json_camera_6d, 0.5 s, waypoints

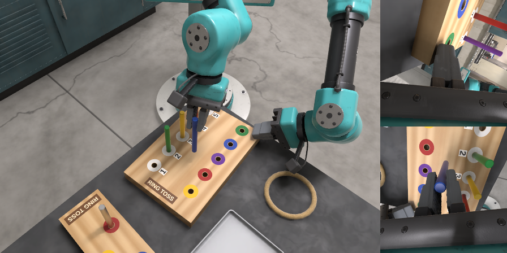R 14 -11 679, -12 83 54, -94 -27 20, 11. L 173 12 804, -83 9 55, -47 -65 -60, 0. Camera 691, 0 -61 -80
{"right": {"position": [0.014, -0.011, 0.679], "rotation": [-0.313, 0.490, -0.814, -0.943, -0.266, 0.202], "gripper": 0.011}, "left": {"position": [0.173, 0.012, 0.804], "rotation": [-0.306, 0.754, -0.581, -0.470, -0.651, -0.596], "gripper": 0.000}}

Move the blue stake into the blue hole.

{"right": {"position": [0.099, -0.032, 0.710], "rotation": [-0.312, 0.491, -0.814, -0.943, -0.264, 0.203], "gripper": 0.000}, "left": {"position": [0.173, 0.016, 0.810], "rotation": [-0.304, 0.753, -0.583, -0.480, -0.650, -0.589], "gripper": 0.000}}
